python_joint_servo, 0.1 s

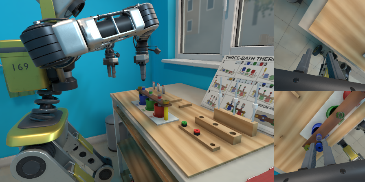R joints 105 -13 -102 67 -70 83 -72, 408 139 173, 0 0 -100, -50 -86 0, 16. L joints 103 103 -97 129 -89 97 -125, 270 410 152, 0 0 -100, 49 -87 0, 36. Torso joints 367. Base. Camera 144 -662 325, 26 93 -26, 96 -28 -5
right.servo_j([1.839, -0.229, -1.772, 1.170, -1.227, 1.441, -1.265])
right.gripper.move(0.016)
left.servo_j([1.799, 1.798, -1.689, 2.246, -1.545, 1.686, -2.182])
left.gripper.move(0.036)
torso.move(0.367)
base.move(0.000, 0.000, 0.000)

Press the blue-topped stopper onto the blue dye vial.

right.servo_j([1.838, -0.233, -1.774, 1.168, -1.228, 1.435, -1.264])
right.gripper.move(0.011)
